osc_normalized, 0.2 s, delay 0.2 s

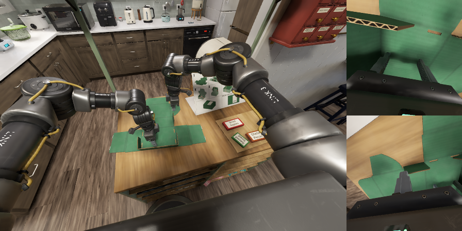R 641 -120 926, -1 0 -100, -100 9 1, 0. L 500 19 856, -1 -14 -99, 100 -9 0, 74. Base. Head -11 49. Camera 150 -17 1450, 64 -13 -76, -20 -98 0

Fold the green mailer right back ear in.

[-0.007, 0.000, -0.113, 0.000, 0.000, 0.000, 1.00, -0.002, -0.001, -0.019, 0.000, 0.000, 0.000, -0.34, 0.000, 0.000, 0.000, 0.000, 0.000]
